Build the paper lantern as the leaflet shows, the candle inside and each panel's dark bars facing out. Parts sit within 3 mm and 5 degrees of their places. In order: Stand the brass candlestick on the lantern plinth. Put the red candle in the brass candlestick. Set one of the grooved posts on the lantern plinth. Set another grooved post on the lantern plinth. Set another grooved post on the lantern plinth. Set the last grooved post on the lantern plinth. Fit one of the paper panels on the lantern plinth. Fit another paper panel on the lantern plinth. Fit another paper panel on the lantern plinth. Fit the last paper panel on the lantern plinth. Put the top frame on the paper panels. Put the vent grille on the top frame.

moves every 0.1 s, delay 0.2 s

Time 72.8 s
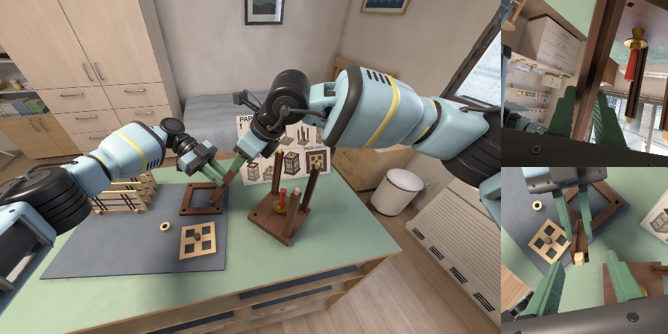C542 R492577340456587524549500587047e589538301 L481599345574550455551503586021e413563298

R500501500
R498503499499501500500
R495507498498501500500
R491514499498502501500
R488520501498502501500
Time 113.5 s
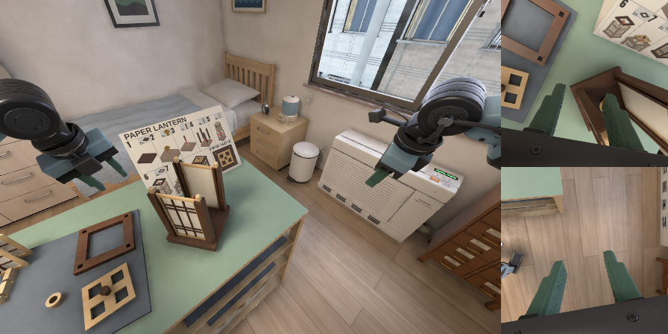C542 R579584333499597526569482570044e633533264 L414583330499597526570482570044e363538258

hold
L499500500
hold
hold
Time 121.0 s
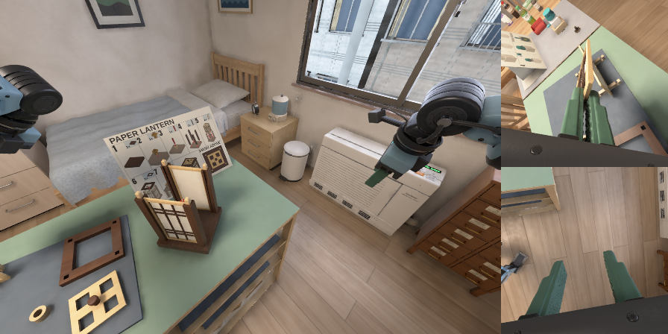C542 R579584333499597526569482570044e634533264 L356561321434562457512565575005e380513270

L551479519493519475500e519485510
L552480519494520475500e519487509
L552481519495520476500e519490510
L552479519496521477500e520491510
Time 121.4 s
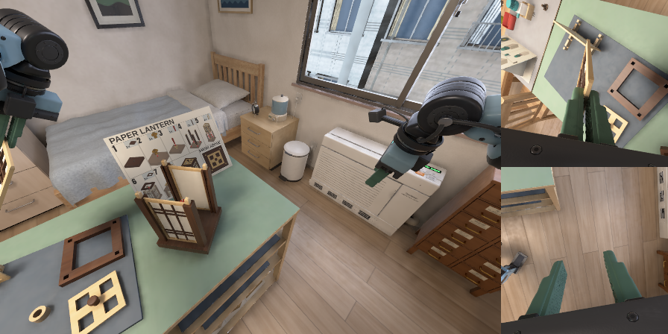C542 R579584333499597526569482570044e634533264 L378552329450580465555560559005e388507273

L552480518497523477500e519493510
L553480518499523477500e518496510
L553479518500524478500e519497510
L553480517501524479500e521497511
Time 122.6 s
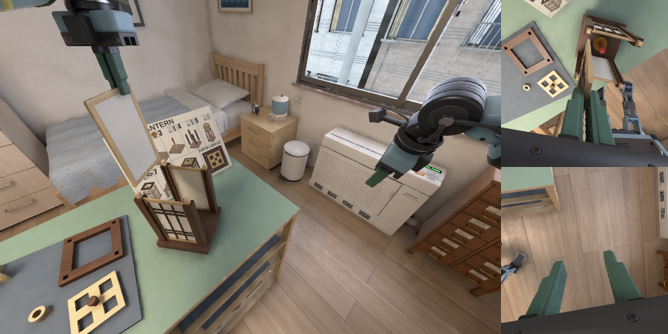C542 R579583333499597526569482570044e634533264 L432536347499599489599499485005e407504284

hold
hold
L499500500501500500500
L498502501
L498502501502500500500
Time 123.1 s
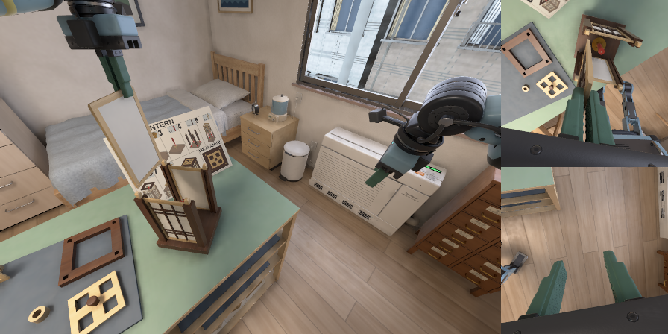C542 R579583333499597526569482570044e634533264 L433536347499599490599499485005e407504284

L498503501
L499502501501500501500
L500504501
L500506500
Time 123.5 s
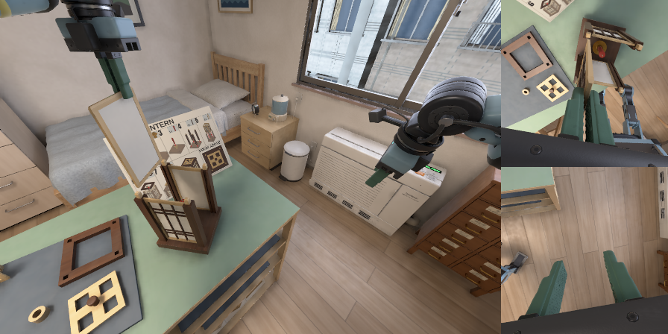C542 R579583333499597526569482570044e634533264 L432537348499600492599500485005e405504284

L500509500
L500511500
L500511500
L500510500
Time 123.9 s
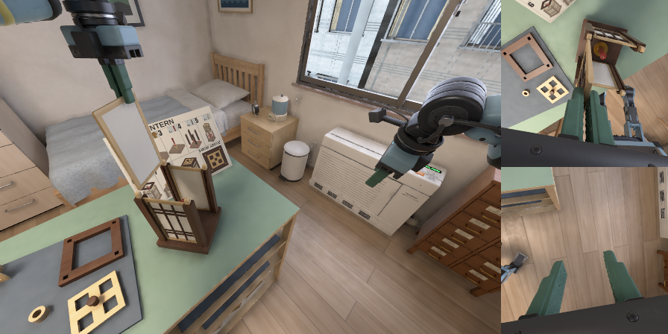C542 R579583333499597526569482570044e634533264 L432541348498600492599500485005e404506284

L500508500
L500506500
L500504500
hold
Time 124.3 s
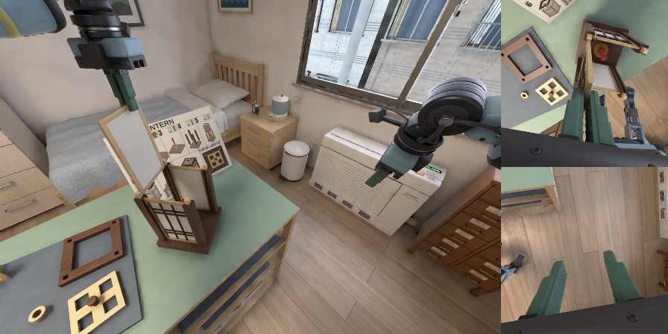C542 R579583333499597526569482570044e634533264 L432545348498600492599500485005e402507284

hold
hold
L500502500e501496498
L500506499e499497498
L501512499e496502499
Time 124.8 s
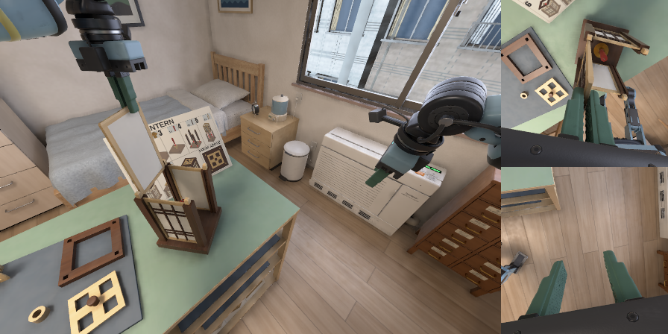C542 R579583333499597526569482570044e634533264 L432545348499600492599500485005e402507284

L501519499500499500500e492509501
L500524500e492509501
L500528500
L500534499
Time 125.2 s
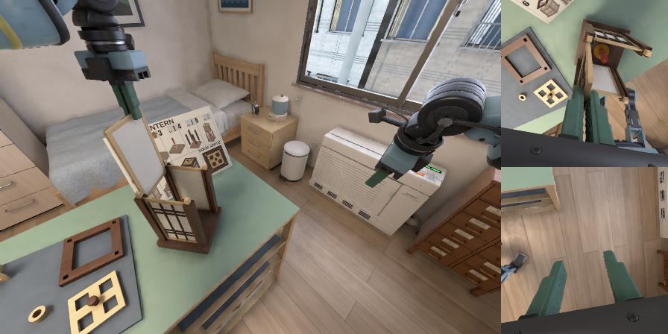C542 R579583333499597526569482570044e634533264 L432551348498600492599501486005e400509284

L501534500
L500536500
L500536500e494511501
L500535500
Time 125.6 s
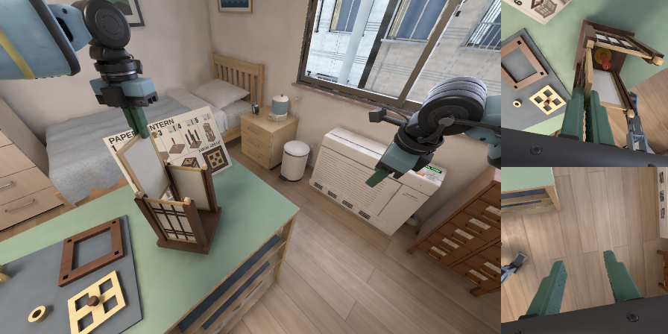C542 R579583333499597526569482570044e634533264 L432568348498600492599501486005e396516285

L500535500
L500537500
L500533500
L500529500e499510503
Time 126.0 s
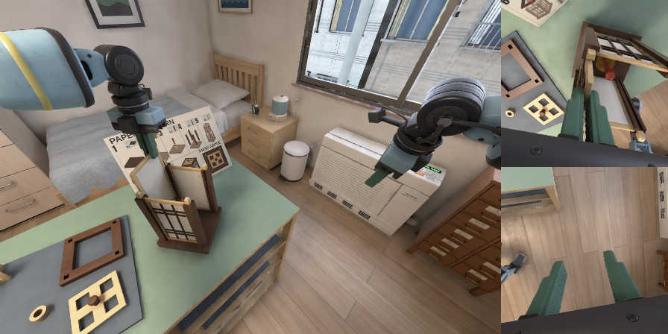C542 R579584333499597526569482570044e634533264 L432582348498600492599501486005e394522287

L500524500
L501517500
L500511500
L500507500
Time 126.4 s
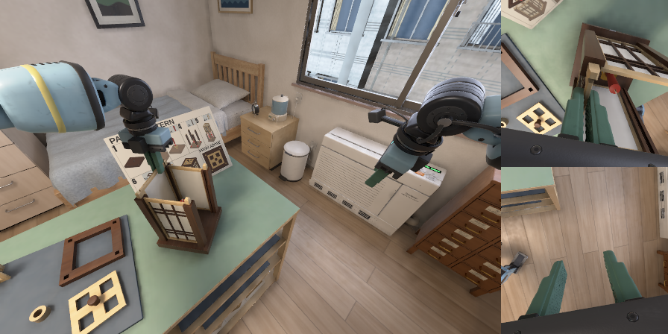C542 R579584333499597526569482570044e634533264 L432593348498600492599501485005e394526288

L500505500
hold
hold
L500500500500499500515
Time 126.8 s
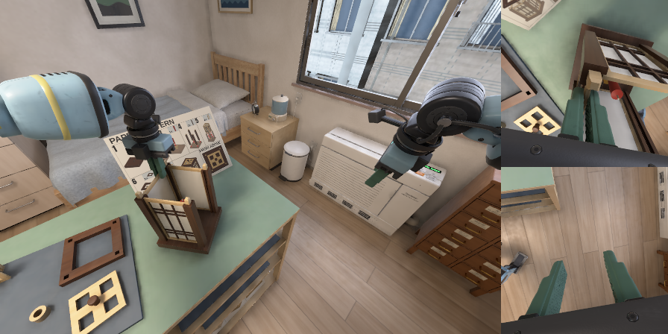C542 R579584333499597526569482570044e634533264 L432596348498600492599501485005e394527288

hold
hold
L500500500
L500498500
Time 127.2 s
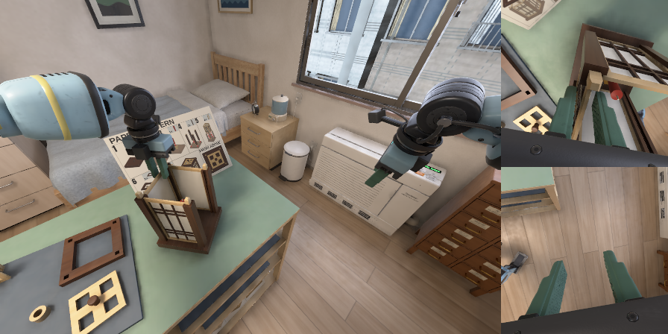C542 R579584333499597526569482570044e634533264 L432596348498600492599501486020e394527288

L499494500
L494487499500498502500
L487482496499494504500
L476485491499487506506e492488491
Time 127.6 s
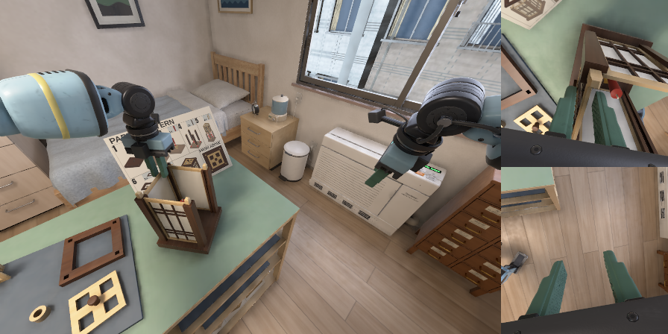C542 R579584333499597526569482570044e634533264 L431593348497600492599502487020e393526287

L465493485498480509500e488489488
L458502482497476512500e486494487
L455510481498473514500e483504488
L455516480499472515500e481510488
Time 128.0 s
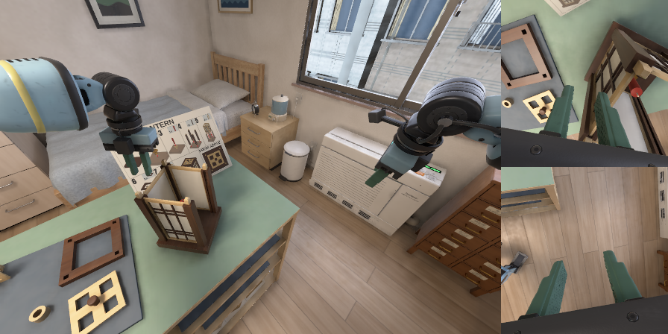C542 R579584333499597526569482570044e634533264 L418590342488598487598514514026e389522283

L455518479500472515500
L455517480501473516500e482514488
L455516480502473517500e484513489
L455518480503473517500e487508489
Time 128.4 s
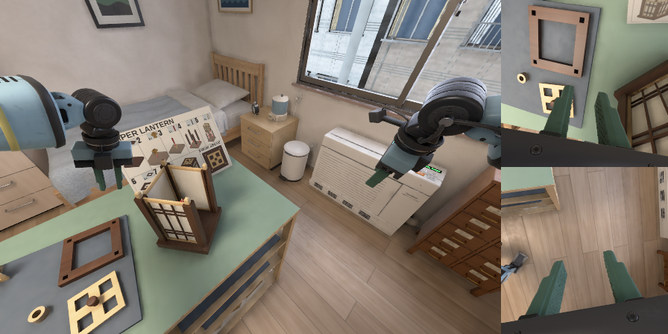C542 R579583333499597526569482570044e634533264 L398597333473594480579534551026e380526277

L455518480504474517500e486511488
L455516480505474518500e485515487
L455518479506474519500
L455517480507476519500
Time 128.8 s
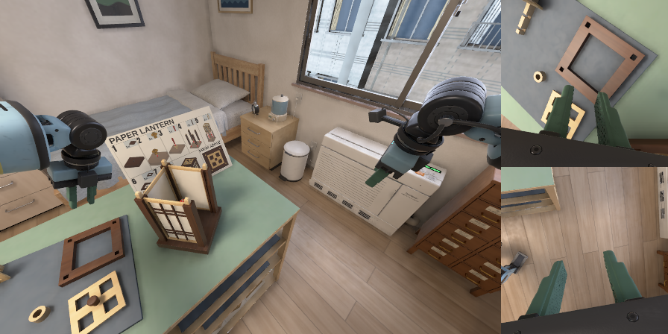C542 R579584333499597526569482570044e634533264 L379604324460587472543545578026e374532272

L455517480508477520500e488516488
L456516480509477520500e489517489
L456517479510477521500
L456517480511479521500
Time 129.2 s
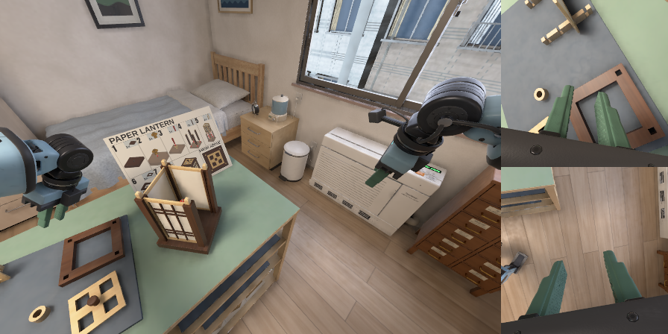C542 R579584333499597526569482570044e634533264 L360611315447577465499541591026e369538267

L456517480512480522500e491520488
L458517480512481521500e493518490
L460518480511483519500e494518490
L466516483509487516500e496516493
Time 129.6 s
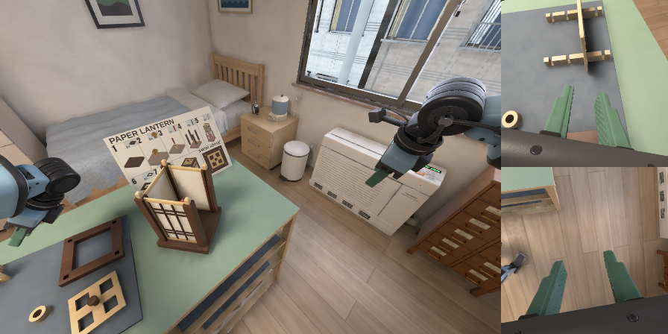C542 R579584333499597526569482570044e634533264 L341619307436565459461519590026e366545263

L473515485507491511500
L481511490505496507500
L488508493
L494504496500500501500
